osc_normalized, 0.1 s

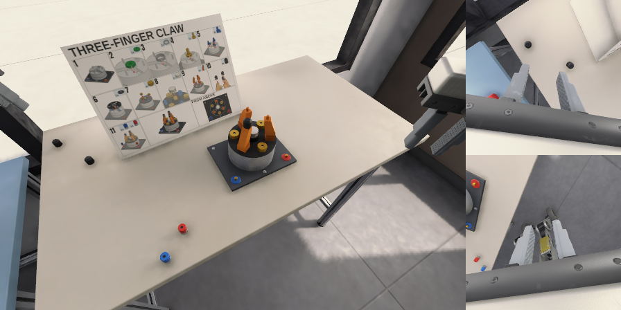R 339 -307 242, 0 0 -100, -37 -93 0, 28. L 508 502 190, 19 -6 -98, -25 -97 1, 42. Base. Head 0 52. Camera 116 0 494, 62 0 -78, 0 -100 0

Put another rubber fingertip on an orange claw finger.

[0.000, 0.000, 0.000, 0.000, 0.000, 0.000, 0.48, 0.046, 0.050, -0.097, -0.003, -0.027, 0.126, 0.23, 0.000, 0.000, 0.000, 0.000, 0.000]
